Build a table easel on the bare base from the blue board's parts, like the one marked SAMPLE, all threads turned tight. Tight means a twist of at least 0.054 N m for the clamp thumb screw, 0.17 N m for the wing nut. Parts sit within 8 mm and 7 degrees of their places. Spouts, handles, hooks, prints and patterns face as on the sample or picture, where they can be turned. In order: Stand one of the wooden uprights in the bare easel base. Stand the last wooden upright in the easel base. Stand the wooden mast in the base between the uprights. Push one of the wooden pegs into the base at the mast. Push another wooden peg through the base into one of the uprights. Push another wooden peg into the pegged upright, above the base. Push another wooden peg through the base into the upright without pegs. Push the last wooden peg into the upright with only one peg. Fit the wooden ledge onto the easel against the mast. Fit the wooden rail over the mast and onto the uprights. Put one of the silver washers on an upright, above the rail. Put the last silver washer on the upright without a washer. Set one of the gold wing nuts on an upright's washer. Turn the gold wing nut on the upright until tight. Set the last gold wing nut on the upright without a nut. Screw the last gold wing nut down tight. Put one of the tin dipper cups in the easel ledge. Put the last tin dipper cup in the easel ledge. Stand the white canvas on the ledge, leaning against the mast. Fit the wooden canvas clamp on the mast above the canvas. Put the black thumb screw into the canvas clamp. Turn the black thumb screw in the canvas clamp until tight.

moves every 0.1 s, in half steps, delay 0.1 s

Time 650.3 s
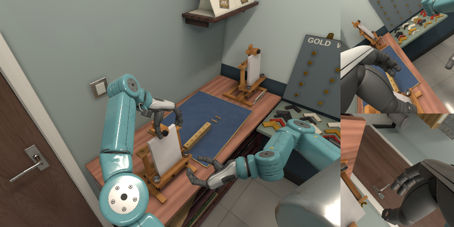C540 R510644353431519570436530430039t515520624i524574626m506574625e607643383 L488621375515598485429500430069t515495624i524411625m506412625e468599301

hold
hold
hold
hold
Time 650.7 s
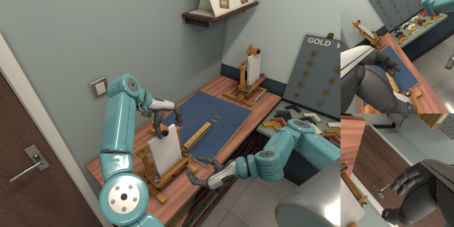C540 R510644353431519570436530430039t515520624i524574626m506574625e607643383 L488621375515598485429500430069t515495624i524411625m506412625e468599301

hold
hold
hold
hold
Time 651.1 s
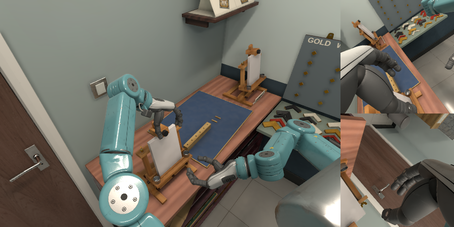C540 R510644353431519570436530430039t515520624i524574626m506574625e607643383 L488621375515598485429500430069t515495624i524411625m506412625e468599301

done
